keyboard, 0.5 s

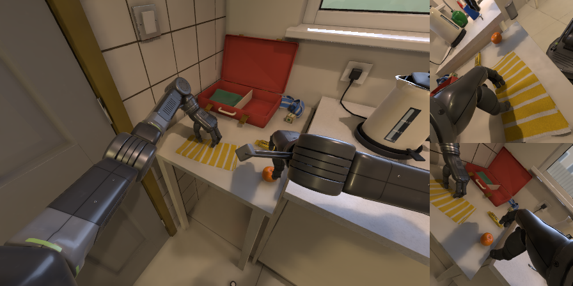R 152 354 308, 4 97 23, 17 -24 96, 70, tips 15 5 125, 23 89 126, 6 89 125, -10 40 66, -21 39 60. L -41 473 517, 3 100 -1, -91 3 41, 42, tips 15 -18 124, 23 -75 126, 6 -75 125, -10 -40 66, -21 -39 60. Base. Head 13 38. Camera 1336, -1 68 73, 100 2 0

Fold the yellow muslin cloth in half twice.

L> f9
